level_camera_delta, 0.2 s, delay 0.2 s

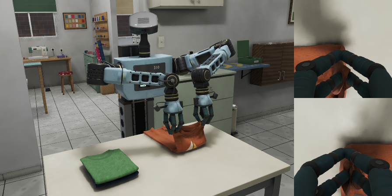R 105 432 986, 6 99 -14, -49 16 86, 0, tips 19 -2 131, 19 7 133, -19 19 129, -19 3 128. L 256 433 1072, 7 99 -14, 48 -16 -86, 0, tips 18 2 131, 19 -7 132, -19 -6 129, -19 11 129. Base. Camera 548, -1 27 96, 100 4 0

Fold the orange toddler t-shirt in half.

R490520516492498494500t500528480i500459466m500466481r500530474 L487520522492498495500t500473481i500541467m500533476r500466476 B500500500
